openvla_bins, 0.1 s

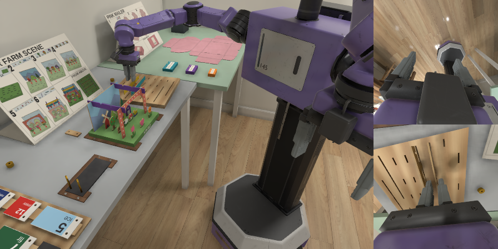R -259 -217 1160, 0 81 59, -97 -14 18, 16. L 224 68 396, 0 81 59, -55 -50 67, 94. Base. Camera 595, 0 -81 -59

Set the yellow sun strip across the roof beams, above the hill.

128 131 130 128 128 128 43 128 128 128 128 128 128 255 128 128 128
